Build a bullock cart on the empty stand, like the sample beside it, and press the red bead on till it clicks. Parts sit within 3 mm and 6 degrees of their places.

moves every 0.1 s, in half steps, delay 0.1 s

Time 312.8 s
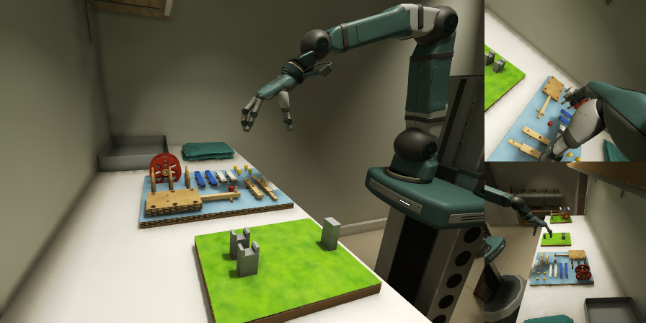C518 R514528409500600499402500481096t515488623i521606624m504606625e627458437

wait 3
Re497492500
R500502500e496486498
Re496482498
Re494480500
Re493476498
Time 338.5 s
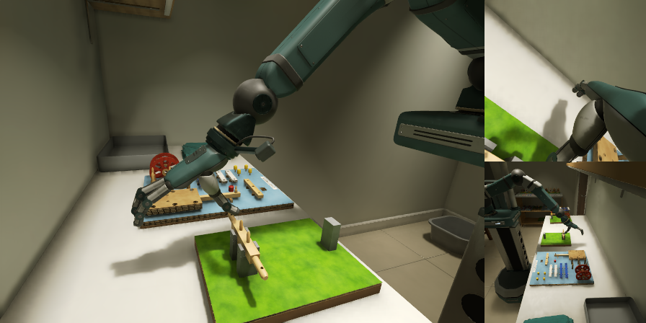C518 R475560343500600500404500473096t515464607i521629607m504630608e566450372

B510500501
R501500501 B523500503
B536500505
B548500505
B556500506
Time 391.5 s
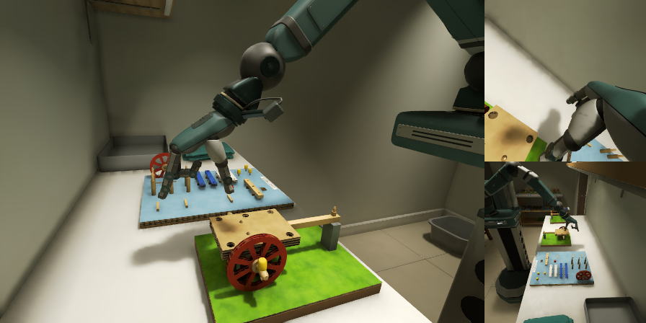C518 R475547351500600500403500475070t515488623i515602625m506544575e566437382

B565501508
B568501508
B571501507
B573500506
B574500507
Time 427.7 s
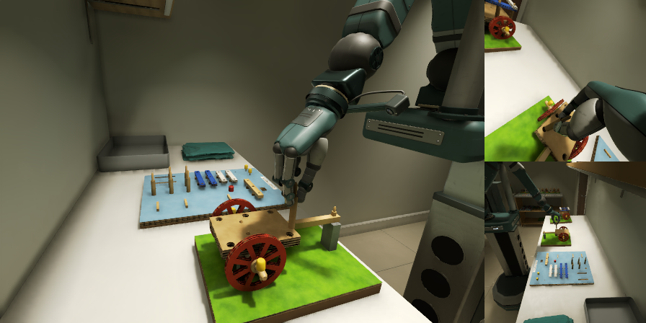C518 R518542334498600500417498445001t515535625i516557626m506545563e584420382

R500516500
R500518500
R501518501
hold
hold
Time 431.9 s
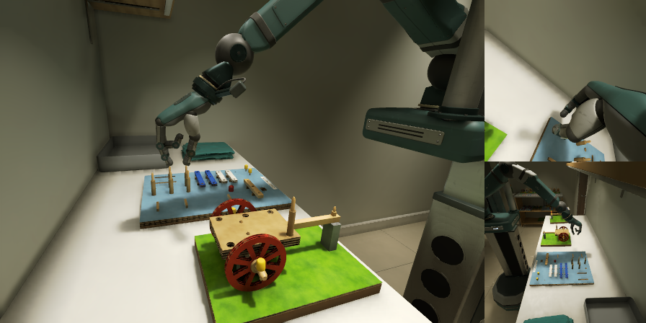C518 R460541372500600500402500480008t515530625i515564626m507543574e558441397

R432528586501514501500
R436526588500516500500
R438528589500516500500
R444528587500514500500
R454528574501512501500
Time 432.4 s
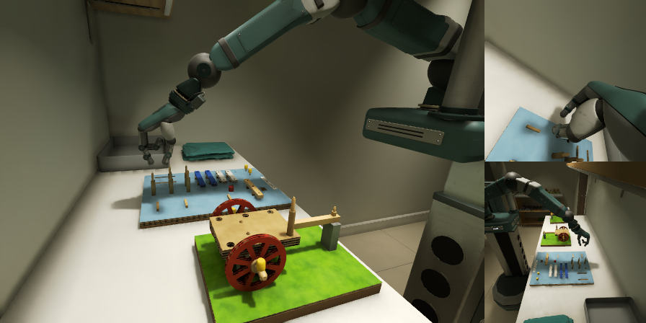C518 R443549394501600500400501494008t515530625i515564626m507543574e549457406

R468526557500508503500
R483526535
R492522518501502501500
R497514506
R500508503
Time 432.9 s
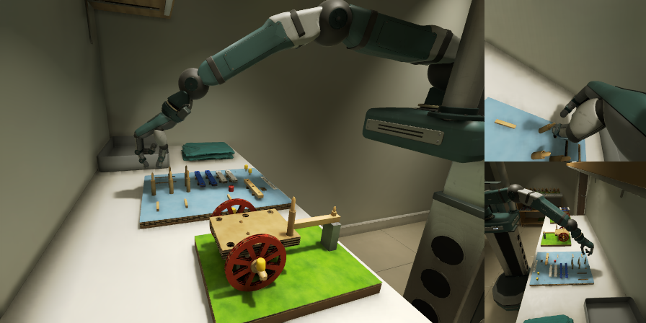C518 R437556405500600500400500499008t515530625i515564626m507543574e546467410

hold
hold
hold
R500508497
R500520497499502499500
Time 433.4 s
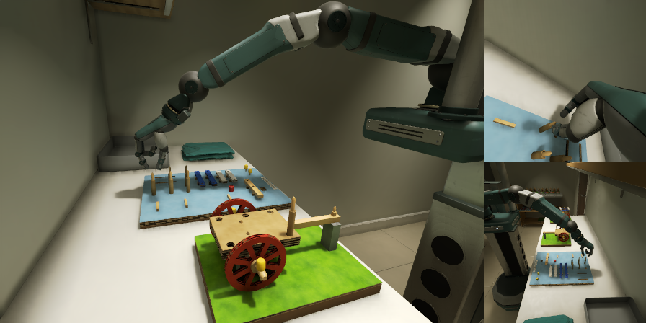C518 R437557405500600500400500499008t515530625i515564626m507543574e546467410

R499534499
R500540500
R500534500
R500526500
R500518500
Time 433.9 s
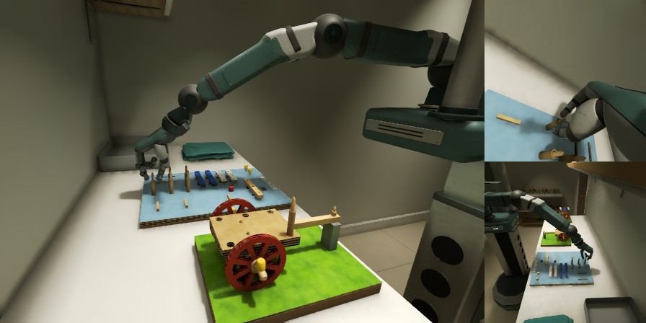C518 R437565405501600499400501500008t515530625i515564626m507543574e545473410

R500512500
R500506500
R503506500
hold
R500500500
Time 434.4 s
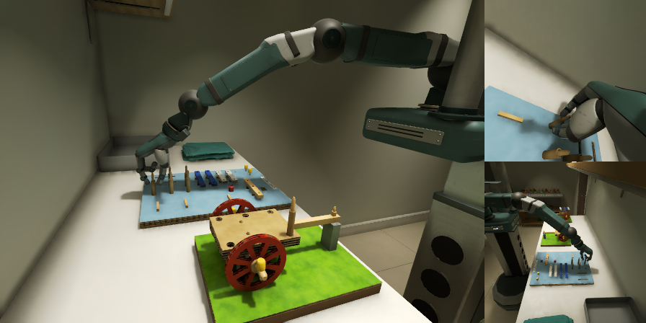C518 R437568405501600499400501500008t515530625i515564626m507543574e544475410

hold
hold
Rt500506500i501494500
hold
Rt500506500i501493500
hold
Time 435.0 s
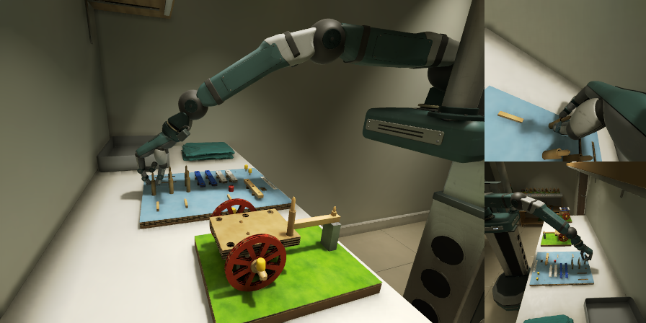C518 R437568405501600499400501500002t515535625i516559626m507543574e544475410

Rt500505498i500495498
Rt500508497i501492497m500500497
hold
R500496500t501509497i501491497m500500497
R500492500m500500497
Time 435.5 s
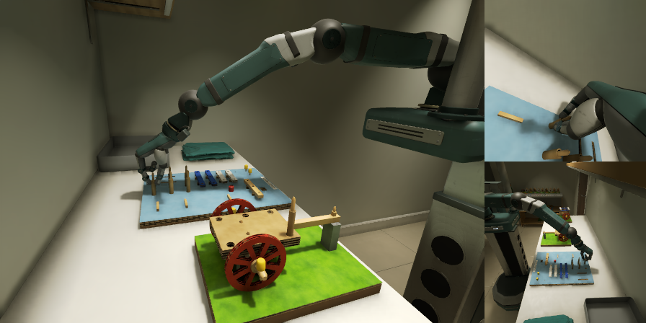C518 R437568405501600499400501500000t515536624i516558626m507543571e544475410

R501482501m500500497
R503474497m500500497
R515468484500498500500t501509498m500500497
R527464467500496500500m500500497
R545462448500492500500m500500497
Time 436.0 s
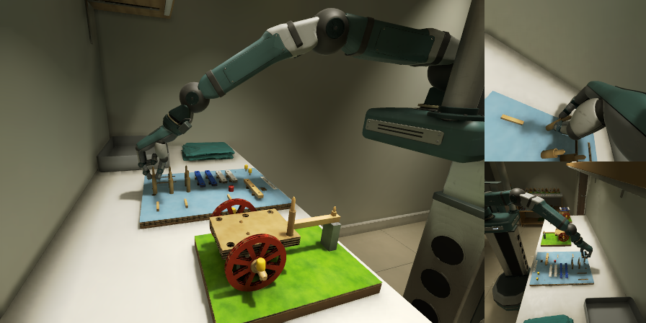C518 R440561401500600499400500498000t515536625i516558626m507544567e546467408

R557464435500490500500
R566466429500488500500m500501498
R570466428501488499500
R571466430501488499500
R574466433500488500500
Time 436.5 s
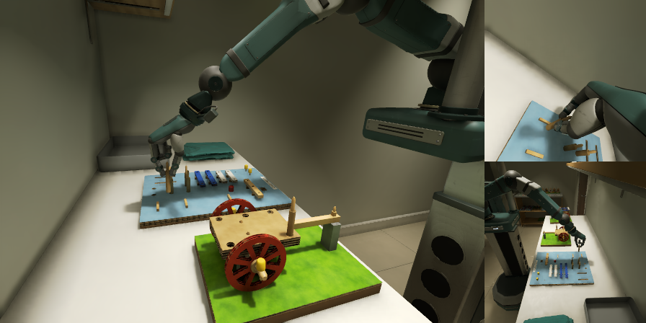C518 R454553386500600499401500489000t515536625i516558626m507545564e552450402

R575466434500488500500
R578466437500488497500
R579466439500486497500
R581466443501486499500
R583466446500486500500
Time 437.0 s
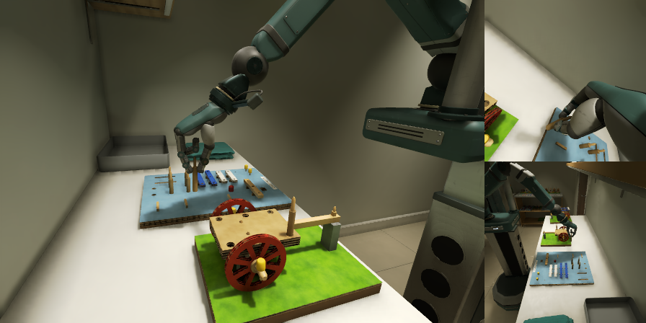C518 R477543368500600500403500476000t515536625i516558626m507545564e566430395

R585466447499488499500
R587468450500488497500
R588470455500486497500
R591478458500486500500
R591488460500486500500
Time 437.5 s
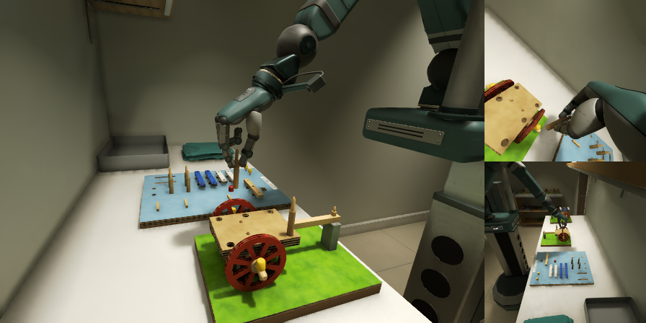C518 R499535356500600500407500464000t515536625i516558626m507545564e581418392

R577510468500488497500
R555528477500492497500
R529532487
R512528495500498500500
R503518497
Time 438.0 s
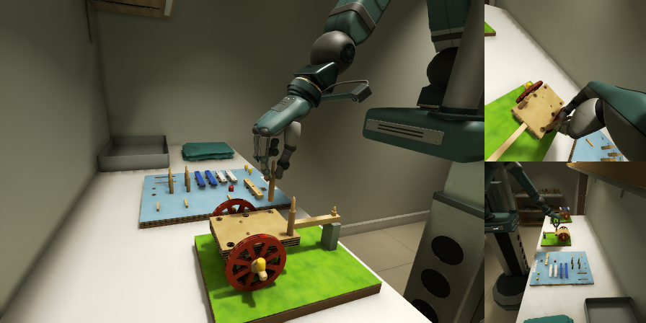C518 R512540352500600500409500458000t515536625i516558626m507545564e584417390

R500510497t502509497m500500499
R499504499
hold
hold
hold
R503502500501498501500
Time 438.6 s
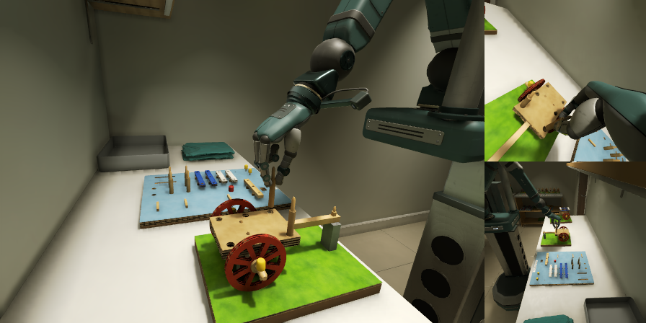C518 R512542352500600500409500458000t515536624i516558626m507545563e583418389

R504506499503496503500
R504510499
R501512499
R500516500500500500500
R500516500
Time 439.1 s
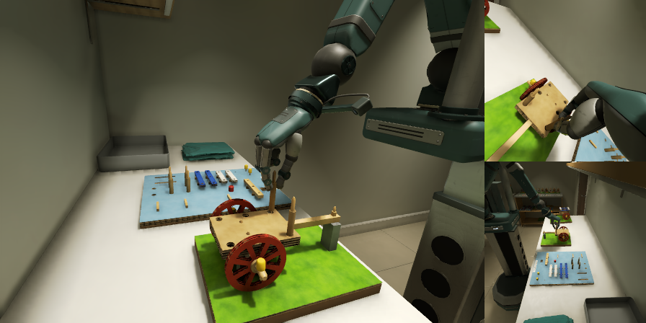C518 R512545351499600501410500456000t515536624i516558626m507545563e581419388

R500510500
hold
hold
R501504501
R501508501500500503500
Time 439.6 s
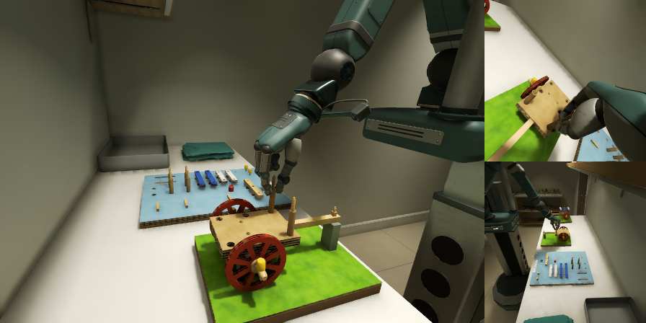C518 R512546351499600501410500456000t515536624i516558626m507545563e580420388

R500508500
R500506500500500500500
hold
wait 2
Rt501505499i501495499
Rt500501500i500499500
